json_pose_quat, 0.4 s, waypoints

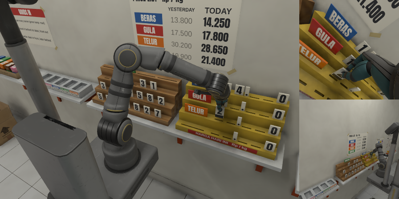R 412 -283 1003, 5 0 -100, 99 -9 5, 0, tips 12 30 105, 14 44 106, 5 36 60. Base. Camera -345 -439 1585, 68 46 -57, 51 -86 -9
{"arm": {"position": [0.412, -0.283, 1.003], "rotation": [0.018, 0.739, 0.673, 0.019], "gripper": 0.000, "thumb": [0.012, 0.030, 0.105], "index": [0.014, 0.044, 0.106], "middle": [0.005, 0.036, 0.060]}, "base": [0.000, 0.000, 0.000]}

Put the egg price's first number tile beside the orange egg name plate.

{"arm": {"position": [0.414, -0.283, 0.985], "rotation": [0.007, 0.748, 0.664, 0.006], "thumb": [0.013, 0.034, 0.104], "index": [0.013, 0.044, 0.105]}}
